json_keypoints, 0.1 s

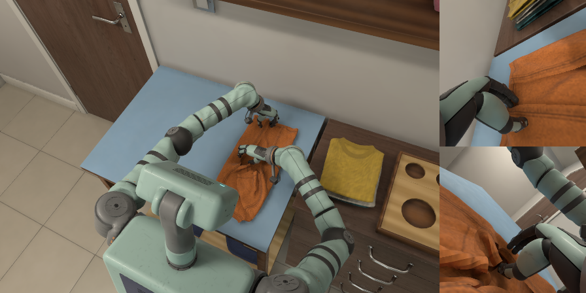R 539 69 23, 3 47 -88, 7 88 47, 28, tips 13 19 104, 18 60 105, 4 60 105. L 709 61 19, -7 10 -99, -61 79 12, 28, tips 13 -19 104, 18 -60 106, 3 -60 105. Base. Camera -49 -249 1125, 45 32 -83, 46 -89 -10
{"right": {"points": [535.1, 13.1, 129.0, 537.3, 47.9, 11.7, 540.6, 90.3, 34.2], "thumb": [12.6, 19.1, 104.4], "index": [17.7, 59.7, 105.2], "middle": [3.5, 60.0, 105.3]}, "left": {"points": [717.4, 48.5, 137.6, 694.1, 79.5, 21.5, 723.3, 41.6, 15.6], "thumb": [12.5, -19.0, 104.4], "index": [17.9, -59.8, 105.6], "middle": [3.3, -59.8, 105.2]}, "base": [0.0, 0.0, 0.000]}

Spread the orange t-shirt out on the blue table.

{"right": {"points": [535.7, 17.4, 129.3, 537.9, 51.9, 11.9, 541.3, 94.8, 34.6], "thumb": [12.7, 18.4, 104.5], "index": [17.7, 59.2, 105.5], "middle": [3.5, 60.1, 105.2]}, "left": {"points": [717.2, 45.6, 138.4, 693.2, 77.5, 22.7, 722.2, 39.8, 16.2], "thumb": [12.5, -19.2, 104.4], "index": [17.9, -59.9, 105.6], "middle": [3.3, -59.7, 105.3]}, "base": [-0.1, 0.0, 0.000]}
